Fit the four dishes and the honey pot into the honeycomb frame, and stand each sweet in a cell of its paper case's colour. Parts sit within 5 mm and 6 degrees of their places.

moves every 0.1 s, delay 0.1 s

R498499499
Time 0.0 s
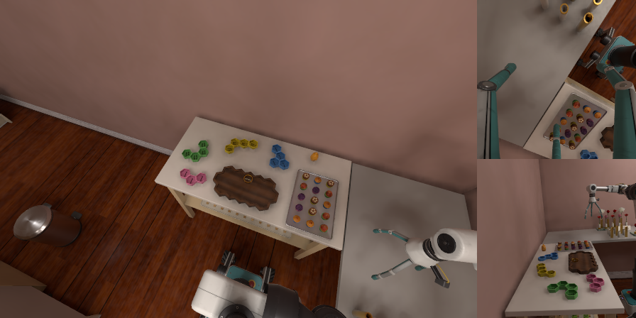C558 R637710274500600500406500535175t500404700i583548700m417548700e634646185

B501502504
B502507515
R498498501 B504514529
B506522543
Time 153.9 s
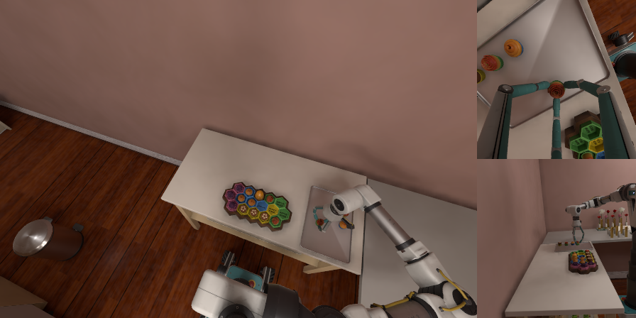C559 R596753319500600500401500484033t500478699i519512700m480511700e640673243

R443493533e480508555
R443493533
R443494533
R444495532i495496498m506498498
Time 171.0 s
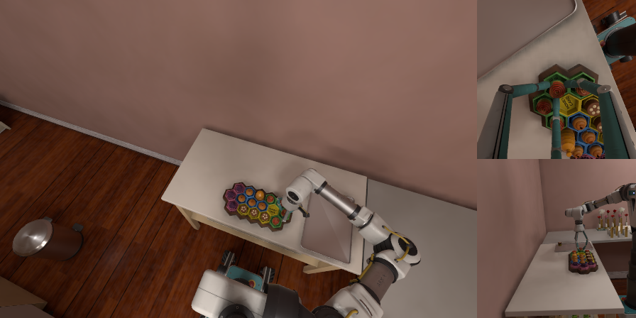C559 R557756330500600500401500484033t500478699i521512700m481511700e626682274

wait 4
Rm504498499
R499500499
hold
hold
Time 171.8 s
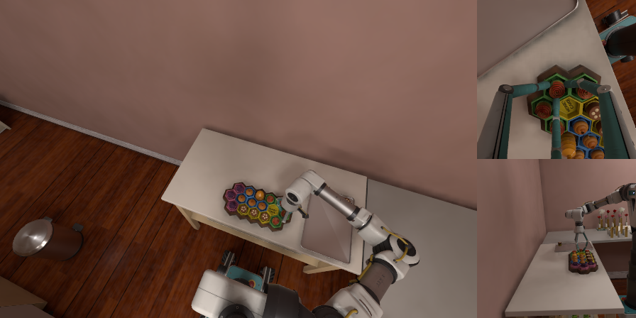C559 R557758330500600500401500484032t500478699i521511700m481511700e626683274

Rt500502499i498499499m502499499
R499499500t500499500i500500501m500500501
Ri501501500m499500500
R499498500t500498500i502501500m499501500
R499495499t500498500i503501500m498501500
R499491499t500497500i503502500m497502500
R499482499t500492500i507504500m492504500
R502477500t500487500i510507500m489507500
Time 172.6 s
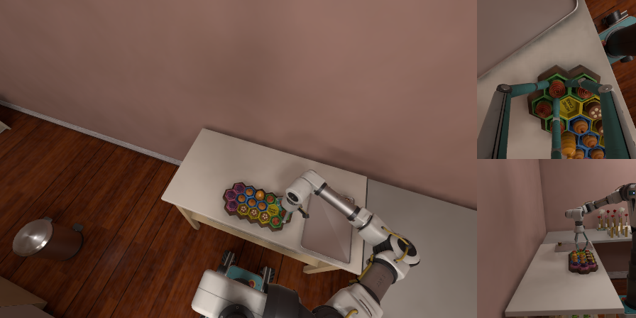C559 R557757330500600500401500484040t500474699i524513700m478512700e626682274

R513479503i508505500
R527485505
R542492508
R553496510
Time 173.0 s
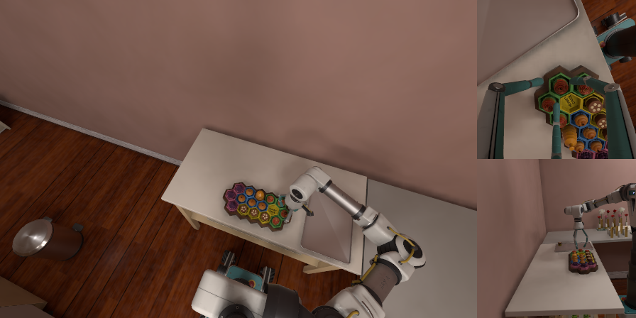C559 R561751330500600500401500484062t500463699i533519700m468519700e628680272

R559499511
R561500512
R562501512
R562502512
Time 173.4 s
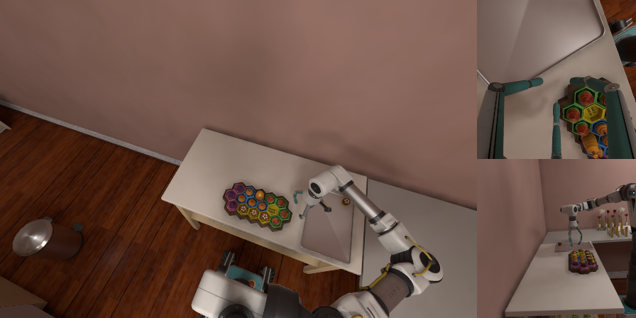C559 R581750334500600500401500484063t500462699i533519700m468519700e634677263

R562502512e509491482
R562502511
R562502512
R562503512
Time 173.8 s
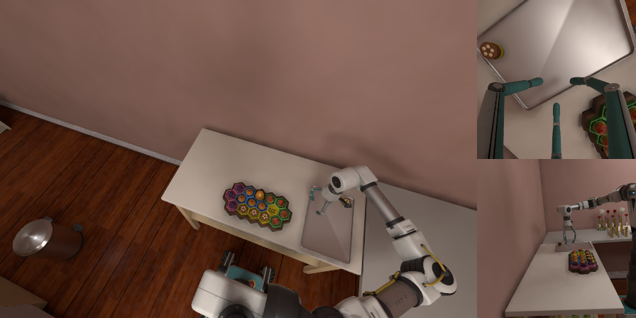C559 R603751339500600500401500484063t500462699i533519700m468519700e637674257

R562503512
R561503511
R557504510
R550505509
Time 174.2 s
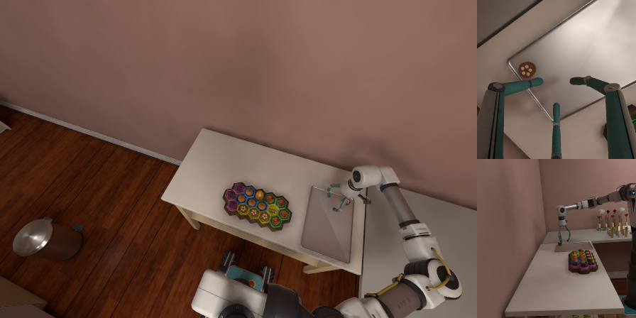C559 R625753343500600500401499484063t500462699i533519700m468519700e637673255

R537505507
R524504505
R511502502
hold
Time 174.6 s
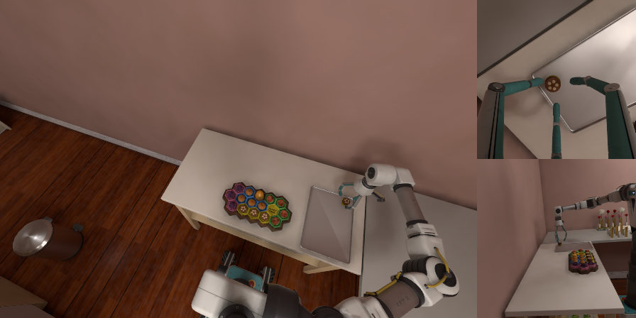C559 R640755346500600500401499484063t500462699i533519700m468519700e636673257

hold
R499499499
hold
Rt500503500i497499500m503498500
R499503500t500505500i495497500m505497500
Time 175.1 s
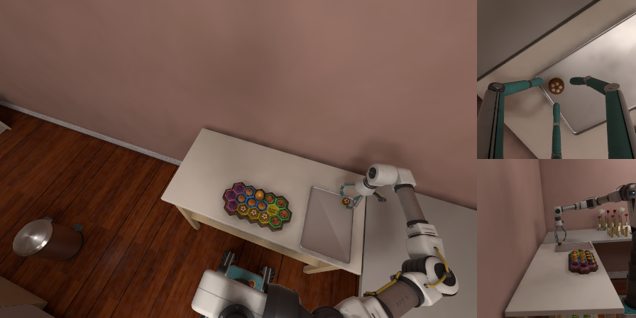C559 R641756346500600500401500484062t500462699i533519700m468519700e636673257

R498509500
R498513500t500505500i495497500m505497500
R498514500t500505500i495497500m505497500
R499511500t500505500i495497500m505497500
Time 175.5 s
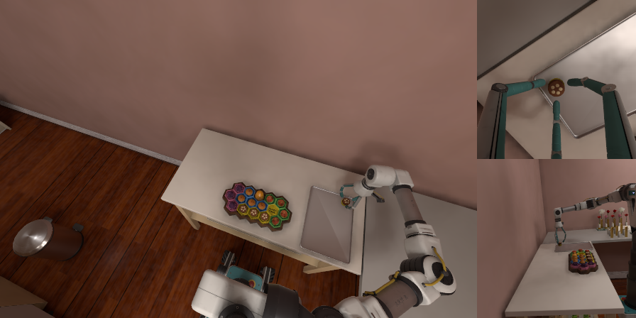C559 R641759346500600500401500484050t500468699i527516700m473515700e636674257

R499508500t500505500i495497500m505497500
Rt500505500i495497500m505497500
R498501499t500505500i495497500m505497500
Rt500505500i499500500m501500500
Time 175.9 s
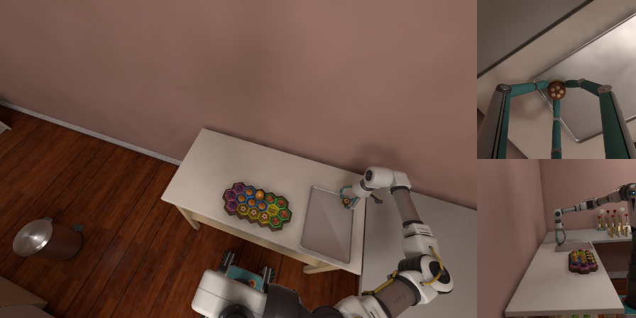C559 R641762347500600500401500484037t500475699i522512700m479512700e635676258

Rt500501500i498499499m502499499
Rt500504499i493497498m507496498
Ri493496498
hold
Rm506497498
hold
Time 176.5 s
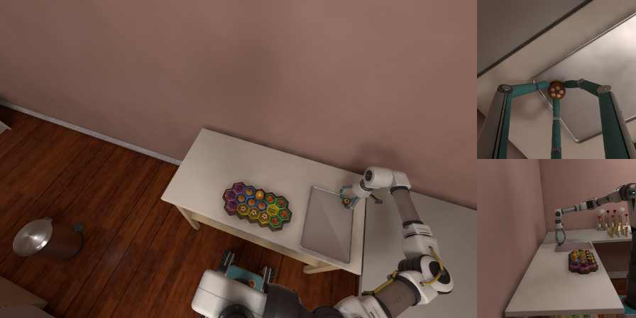C559 R641762346500600500401500484033t500477699i520512699m480511699e635676258

hold
R499495499
R497491499
R486486498
R473483497
R456482495
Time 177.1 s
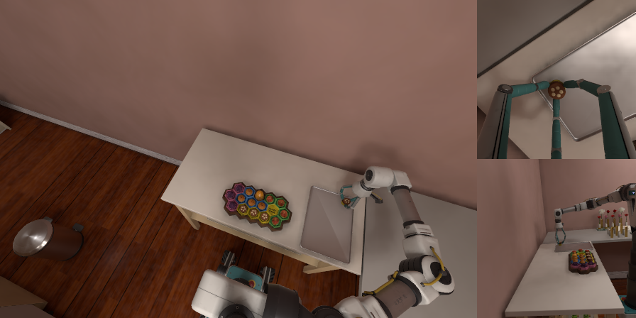C559 R639760346500600500401500484033t500477699i520511699m480511699e636675257

R444482493
R436483492
R433485492e499497505
R432486492
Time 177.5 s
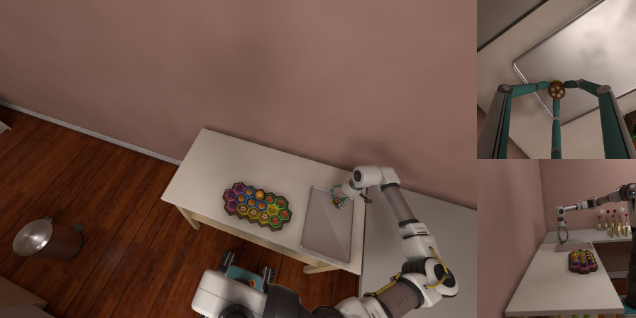C559 R620754344501600500401501484033t500477699i520511699m481511699e636674257

R432487491
R433487491
R433487491i496497499m505499499
R432487492
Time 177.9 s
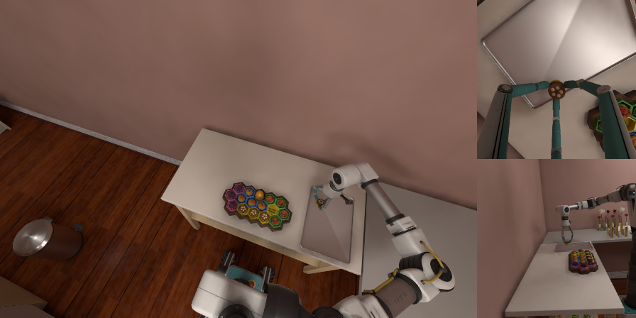C559 R600750342501600500401501484033t500477699i520511699m481511699e635674260

R432488492
R432488492
R432490491
R432492491m504497500
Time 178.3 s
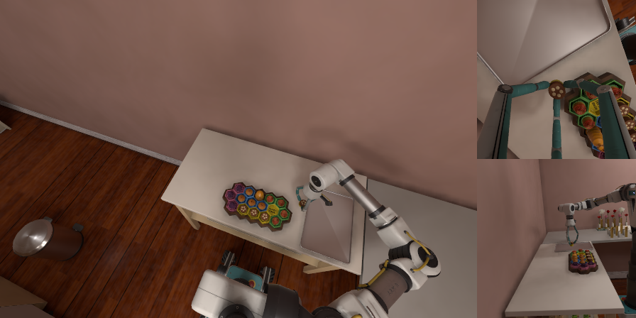C559 R576746339501600500401501484033t500477699i520511699m481511699e631675269

R433497491
R437505492e474509532
R444514492
R461523495
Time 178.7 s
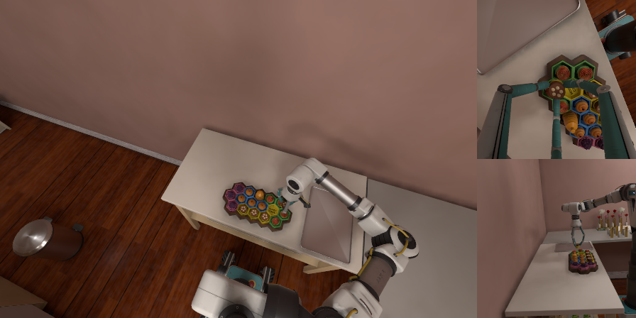C559 R554745336501600500401501484032t500477699i520511699m481511700e622678281

R478529497
R491527498
R497521498
R499513499
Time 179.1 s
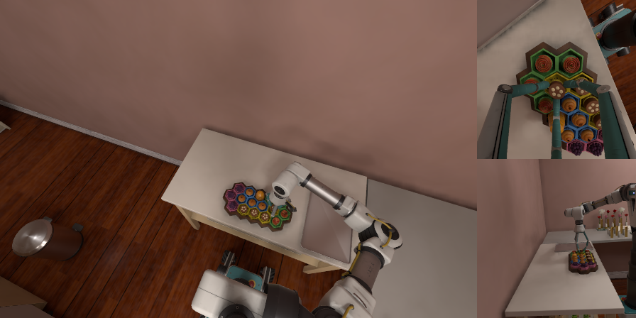C559 R544755335500600500401500484032t500477699i520511699m481511700e617683286

R499508499
R499504500
hold
hold
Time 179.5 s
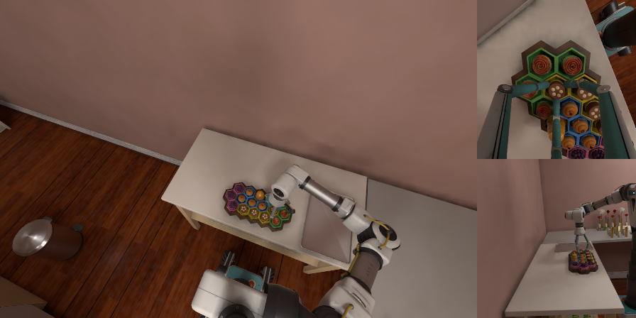C559 R544758335500600500401500484032t500477699i520511699m481511700e617685285

Ri496498499m503498499
R499499500t500501500i499499500m501499500
Rt500499500i501500500m499500500
R499498499t500498500i501501500m499501500
R499495499t500498500i502501500m498501500
R499490499t500497500i503502500m498502500
R499479500t500494500i505503500m494504500
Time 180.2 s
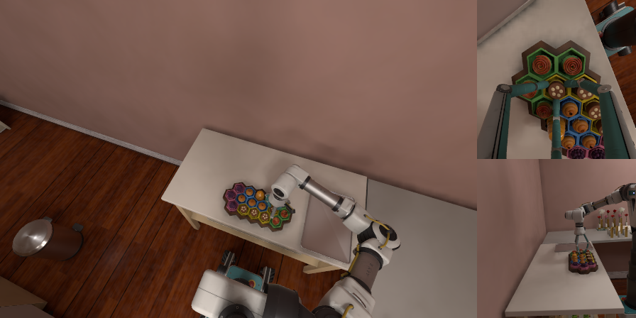C559 R544758335500600500401500484036t500475699i522512700m479512700e617685285

R498469501t500489500i509506500m490506500
R493456507t500486500i512508500m486508499
R487448515t500484500i514509500m485508499
R481445523t500483500i515509500m485509499
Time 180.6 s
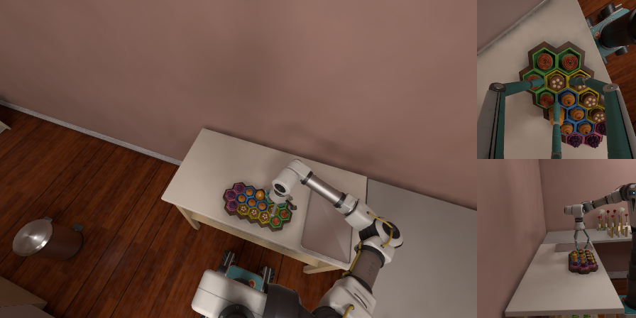C559 R543746336500600500401500484063t500461699i533519700m467519700e617681287

R476446529t500482500i515509500m485509500
R475451530i511507500m489507500e476468530
R476457529m493504500e478462527
R481469522e484466519
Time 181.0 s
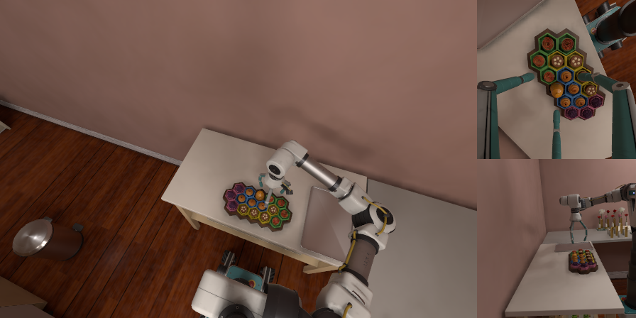C559 R535728346500600500401500484102t500442700i549529700m451529699e610672297

R487479515e488480512
R493489508i501500500
hold
hold
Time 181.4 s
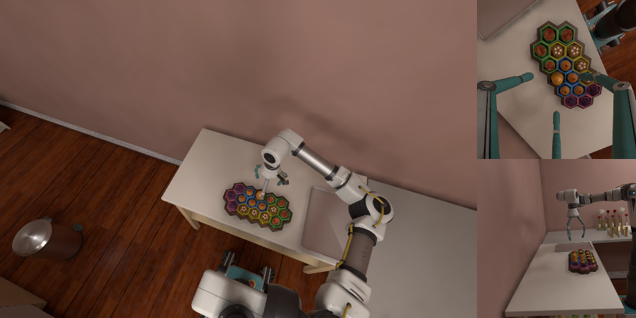C559 R532722351500600500401500484105t500441699i551530700m449530699e605663303

hold
hold
R498499499
hold
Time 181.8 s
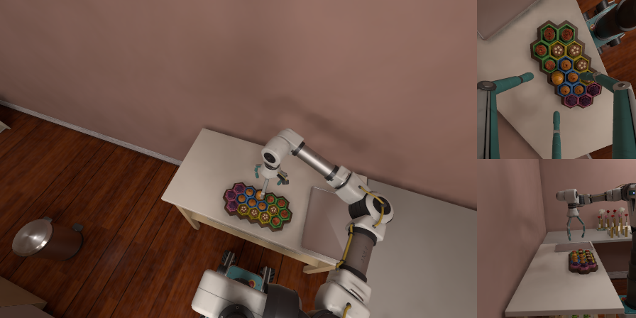C559 R532721351500600500401500484105t500441699i551529700m449530699e605663303

hold
hold
hold
hold
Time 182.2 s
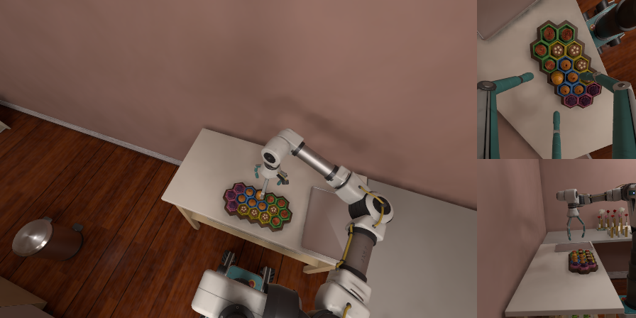C559 R532721351500600500401500484105t500441699i551529700m449530699e605663303

done
